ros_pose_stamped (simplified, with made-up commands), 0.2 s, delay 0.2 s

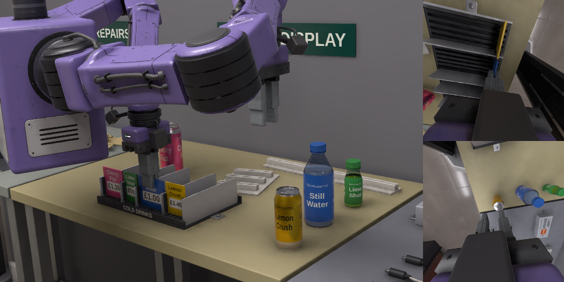R 389 -257 242, 0 0 -100, 92 39 0, 24. L 253 -2 80, 1 0 -100, -92 -39 -1, 2. Base. Camera -150 -1230 494, 39 88 -25, 91 -42 -6
right_pose: {position: {x: 0.3894, y: -0.2573, z: 0.2425}, orientation: {x: -0.552, y: -0.834, z: 0.001, w: 0.000}}
right_gripper: {position: 0.0238}
left_pose: {position: {x: 0.2526, y: -0.0017, z: 0.0797}, orientation: {x: -0.834, y: 0.552, z: -0.001, w: 0.004}}
left_gripper: {position: 0.0018}
base: {forward: 0.0000, left: 0.0000, turn_left: 0.000}

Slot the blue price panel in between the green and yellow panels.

right_pose: {position: {x: 0.4004, y: -0.2540, z: 0.2413}, orientation: {x: -0.552, y: -0.834, z: 0.002, w: 0.001}}
right_gripper: {position: 0.0268}
left_pose: {position: {x: 0.2526, y: -0.0015, z: 0.0791}, orientation: {x: -0.834, y: 0.552, z: -0.001, w: 0.004}}
left_gripper: {position: 0.0238}
